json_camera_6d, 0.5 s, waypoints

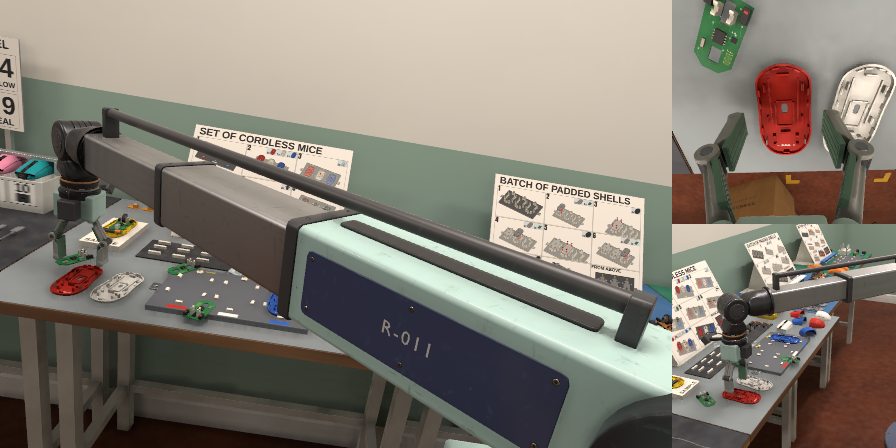R -493 63 887, -17 93 33, 99 17 3, 69. Camera 1275, 16 -93 -33
{"arm": {"position": [-0.493, 0.063, 0.887], "rotation": [0.024, -0.329, 0.944, 0.985, 0.167, 0.033], "gripper": 0.069}}

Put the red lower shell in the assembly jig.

{"arm": {"position": [-0.498, 0.094, 0.897], "rotation": [0.023, -0.327, 0.945, 0.986, 0.166, 0.033], "gripper": 0.069}}
